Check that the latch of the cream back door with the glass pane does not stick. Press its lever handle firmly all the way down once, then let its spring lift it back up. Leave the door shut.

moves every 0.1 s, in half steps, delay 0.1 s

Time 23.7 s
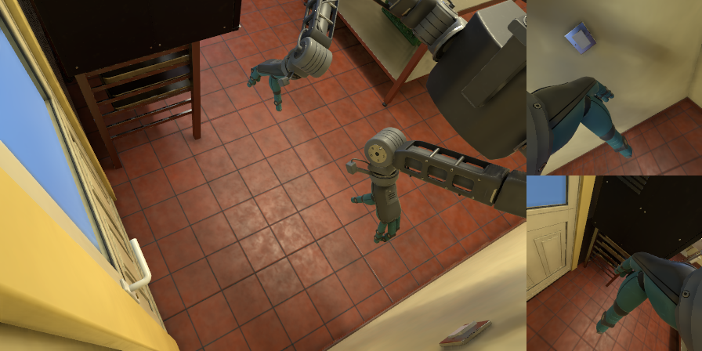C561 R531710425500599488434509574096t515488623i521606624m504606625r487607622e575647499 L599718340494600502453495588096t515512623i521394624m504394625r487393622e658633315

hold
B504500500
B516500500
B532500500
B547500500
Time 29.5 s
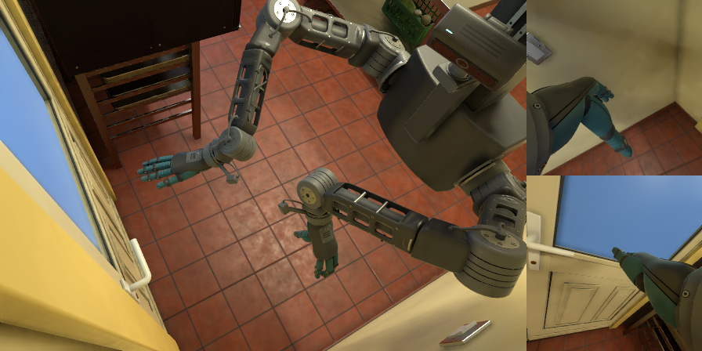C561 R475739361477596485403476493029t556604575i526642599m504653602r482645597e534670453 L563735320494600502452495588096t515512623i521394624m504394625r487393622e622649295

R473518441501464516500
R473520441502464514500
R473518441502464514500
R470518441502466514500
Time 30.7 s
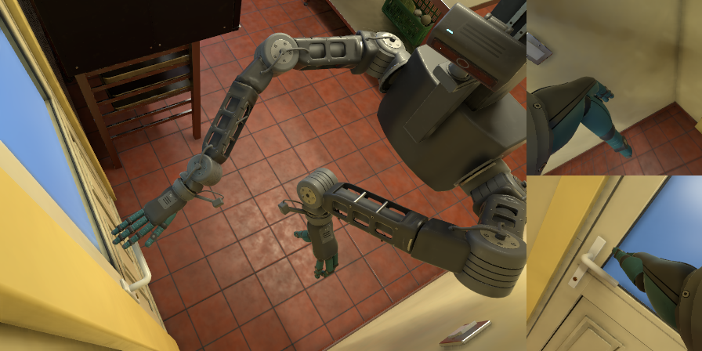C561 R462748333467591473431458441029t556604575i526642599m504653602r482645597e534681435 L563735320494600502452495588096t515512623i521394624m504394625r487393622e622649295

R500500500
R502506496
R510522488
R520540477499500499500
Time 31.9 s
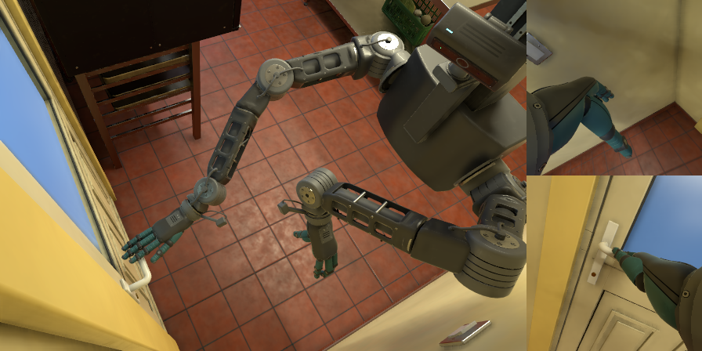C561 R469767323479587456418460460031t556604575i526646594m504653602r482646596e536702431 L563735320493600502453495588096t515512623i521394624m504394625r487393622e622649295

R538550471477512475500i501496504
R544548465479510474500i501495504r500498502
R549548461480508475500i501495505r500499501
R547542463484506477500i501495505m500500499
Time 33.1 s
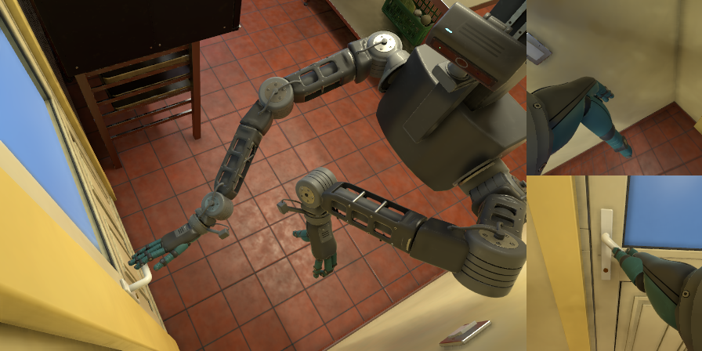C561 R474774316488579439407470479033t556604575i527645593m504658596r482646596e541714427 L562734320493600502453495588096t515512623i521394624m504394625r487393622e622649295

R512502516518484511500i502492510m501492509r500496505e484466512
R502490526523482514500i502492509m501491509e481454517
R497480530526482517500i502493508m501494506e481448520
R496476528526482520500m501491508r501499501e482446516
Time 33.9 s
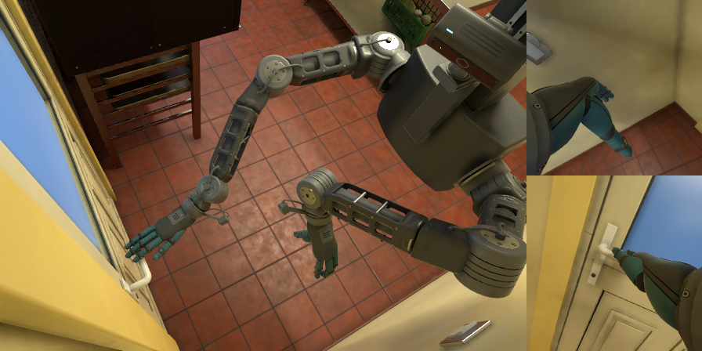C561 R469762326475589462423458452025t556604575i528639601m505648606r483644598e535696433 L563735320493600502452495588096t515512623i521394624m504394625r487393622e623649295

R499444523523488517500i499500501
R510438534518492514500i499503497m499502500r500501499
R526442549512494510500i499504495m499501500e489438556
R542454570m500502499e490442582
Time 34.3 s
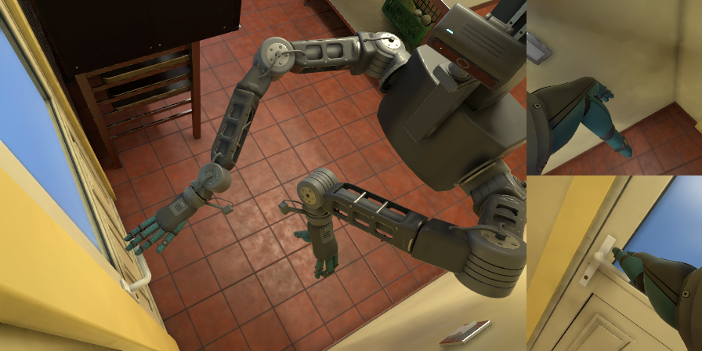C561 R471751333468590472430457442028t556604575i527641599m504652604r483645598e533684441 L563735320493600502452495588096t515512623i521394624m504394625r487393622e623649295

R553464582m500502498e494456597
R558472593501500499500i500501499
R556480595
R547486582
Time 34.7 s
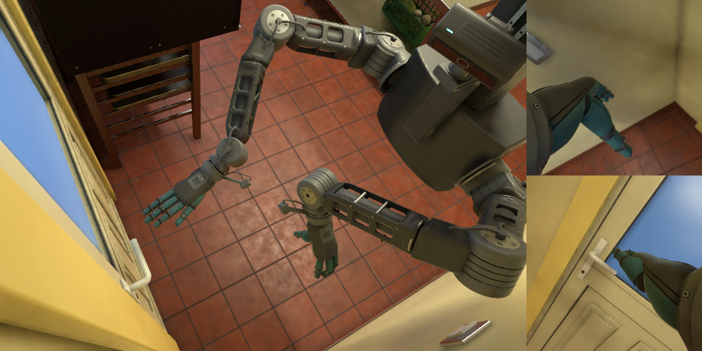C561 R482744351467590473431457442030t556604575i527643597m504653602r483645598e533677462 L563735320493600502452495588096t515512623i521394624m504394625r487393622e623649295

R534492558e511488566
R517496531
R505498512
hold
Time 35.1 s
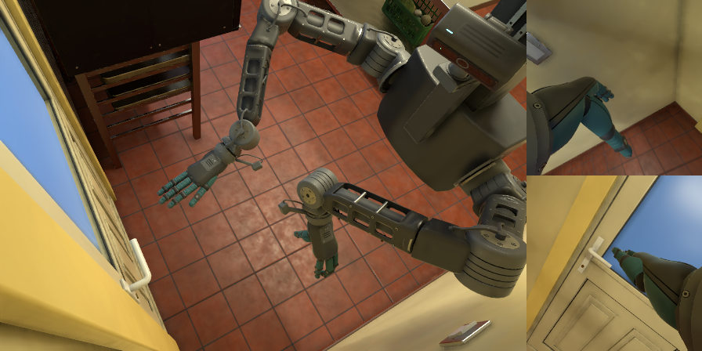C561 R486743359467590473431457442030t556604575i527644597m504654602r483645598e534676471 L563735320494600502452495588096t515512623i521394624m504394625r487393622e623649295

hold
hold
hold
hold
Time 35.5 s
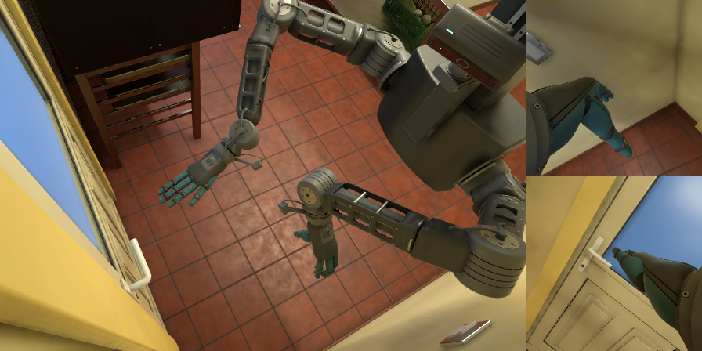C561 R486743359468591473431458442030t556604575i527644597m504654602r483645598e534676471 L563735320494600502452495588096t515512623i521394624m504394625r487393622e623649295

hold
hold
hold
hold
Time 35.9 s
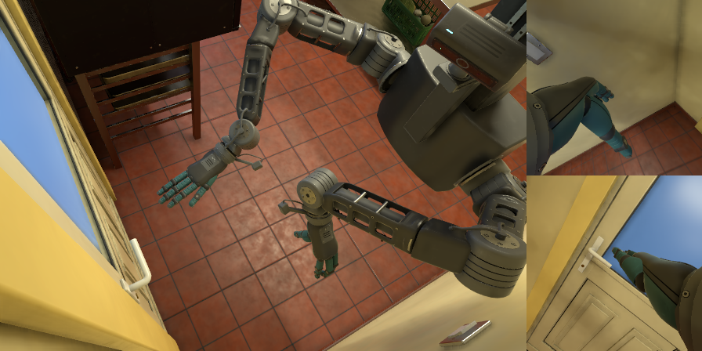C561 R486743359468591473431458442030t556604575i527644597m504654602r483645598e534676471 L563735320494600502452495588096t515512623i521394624m504394625r487393622e623649295

done
